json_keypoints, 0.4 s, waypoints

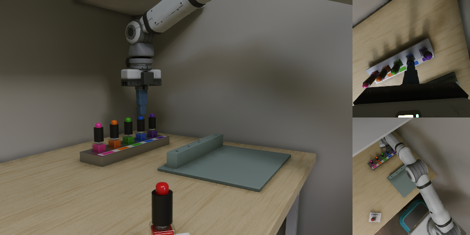R 779 -137 115, -1 0 -100, -41 -91 0, 0. Camera 239 583 225, 50 -85 -14, -86 -51 1
{"arm": {"points": [780.2, -136.7, 235.4, 783.2, -127.6, 115.4, 775.1, -145.8, 115.5]}}

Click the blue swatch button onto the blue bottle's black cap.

{"arm": {"points": [705.2, -123.1, 242.9, 716.4, -99.0, 123.0, 694.9, -146.4, 122.7]}}
